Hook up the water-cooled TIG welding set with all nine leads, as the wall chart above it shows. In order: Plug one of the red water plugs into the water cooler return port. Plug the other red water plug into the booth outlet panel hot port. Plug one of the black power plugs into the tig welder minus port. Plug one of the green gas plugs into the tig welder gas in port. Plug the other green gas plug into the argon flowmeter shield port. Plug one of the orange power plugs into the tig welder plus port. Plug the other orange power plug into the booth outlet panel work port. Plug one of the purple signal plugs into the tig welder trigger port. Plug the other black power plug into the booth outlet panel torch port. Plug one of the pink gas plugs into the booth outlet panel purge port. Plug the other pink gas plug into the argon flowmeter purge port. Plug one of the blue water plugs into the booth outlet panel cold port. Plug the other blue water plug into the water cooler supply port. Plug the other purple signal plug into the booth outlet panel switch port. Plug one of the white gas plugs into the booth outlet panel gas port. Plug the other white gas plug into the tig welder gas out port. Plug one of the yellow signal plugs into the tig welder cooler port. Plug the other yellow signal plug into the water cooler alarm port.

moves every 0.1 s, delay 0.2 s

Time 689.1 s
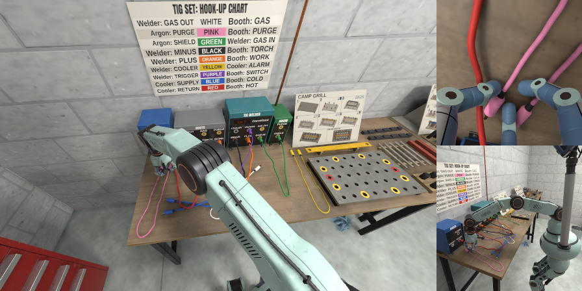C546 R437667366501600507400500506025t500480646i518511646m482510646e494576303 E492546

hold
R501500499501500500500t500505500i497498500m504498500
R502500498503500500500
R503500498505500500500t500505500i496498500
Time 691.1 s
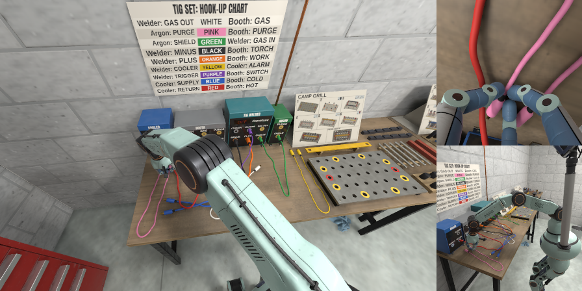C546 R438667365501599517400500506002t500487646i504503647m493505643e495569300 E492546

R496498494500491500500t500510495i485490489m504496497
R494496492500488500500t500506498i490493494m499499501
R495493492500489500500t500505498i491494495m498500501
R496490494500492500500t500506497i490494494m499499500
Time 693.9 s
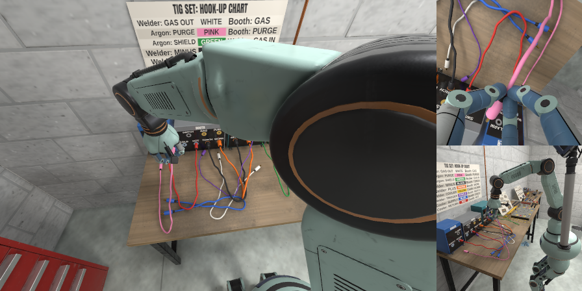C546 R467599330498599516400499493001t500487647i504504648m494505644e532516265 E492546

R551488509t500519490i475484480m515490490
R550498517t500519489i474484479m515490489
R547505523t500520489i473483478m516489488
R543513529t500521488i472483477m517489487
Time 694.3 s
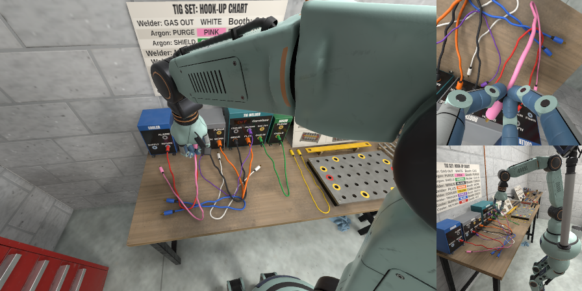C546 R488594333498599515400499494001t500488647i504504648m495505643e543512259 E492546

R537518533t500522487i471482475m518488486
R529525538i471482474m518488485
R520530540t500523486i470481473m519487484
R512534540t500524485i469481472m520487483
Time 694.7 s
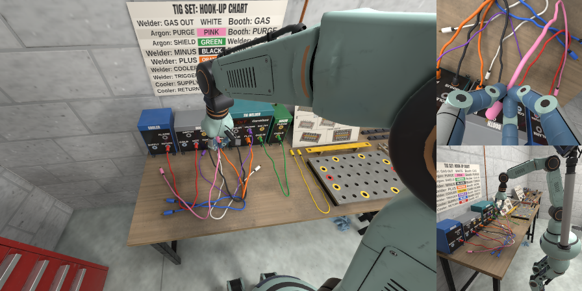C546 R505601347499599515400499494000t500488647i504504648m495504643e544514264 E492546

R505535540t500525485i468480471
R501537539t500525484i467480470m521486482
R499540538t500526483i467479468m522486480
R496541535t500527483i466479467m523485480
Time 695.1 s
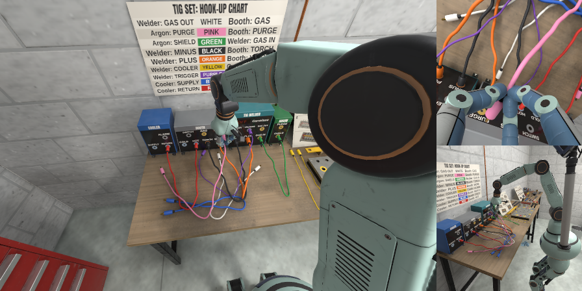C546 R508616364499599514400500494000t500488647i504504648m495504643e539521281 E492546

R494542533
R493536530
R493526528
R495515522
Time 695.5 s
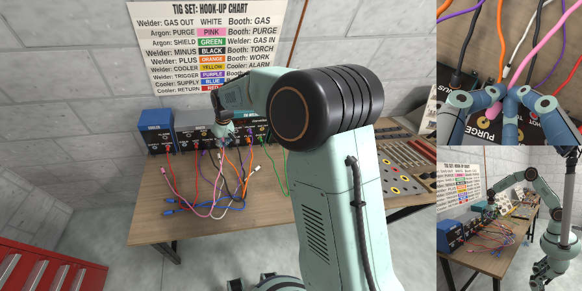C546 R507633378499599514400500494000t500488647i504504648m495504643e534533296 E492546

R497508515
R498503508
R499501503
hold
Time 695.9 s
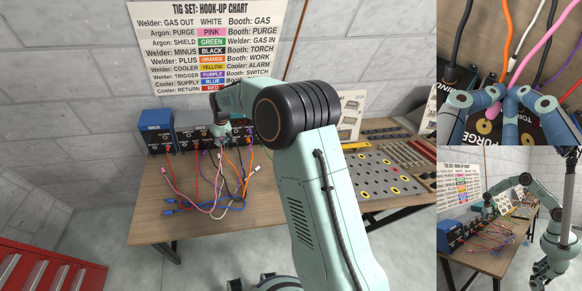C546 R505637385499599515400500494000t500488647i504504648m495504643e532540302 E492546

hold
R500498503496496500500
R501497505493493499500
R501498504494495499500
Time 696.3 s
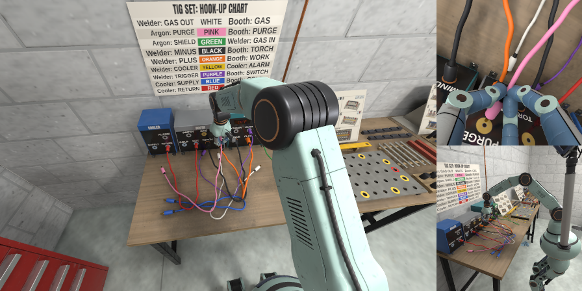C546 R505637386499599513400500492000t500488647i504504648m495504643e532541303 E492546

R500499503
R500499503
R500500505
R499501506
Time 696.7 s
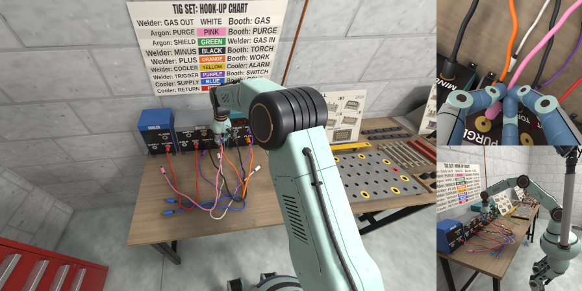C546 R505636388499600508401500488000t500488647i504504648m495504643e532544306 E492546

R499502507
R499500507
R499500506
hold
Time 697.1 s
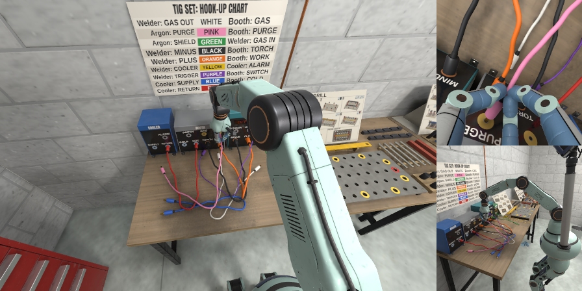C546 R505637390499600507401500488000t500488647i504504648m496504643e532547308 E492546

hold
hold
R499499506
R499499509
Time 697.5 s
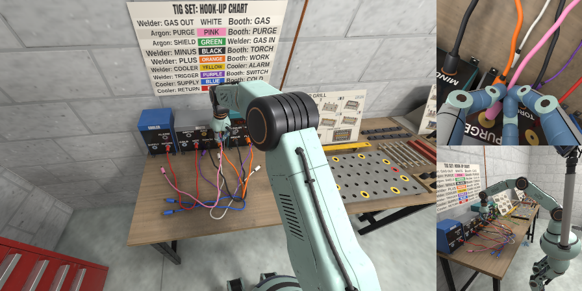C546 R505637391499600507401500488000t500488647i504504648m496504643e531547308 E492546

R499500510
R498500510
R498500512
R498500514
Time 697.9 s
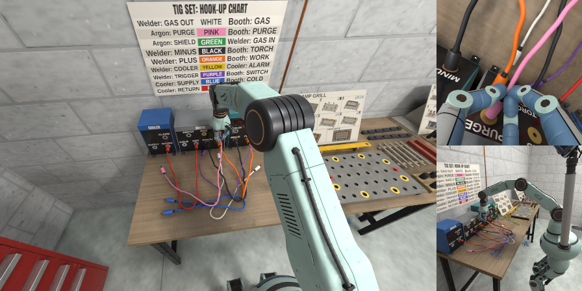C546 R504637393500600507401501488000t500488647i504504648m496505643e531550311 E492546

hold
hold
R499499505
R500500501
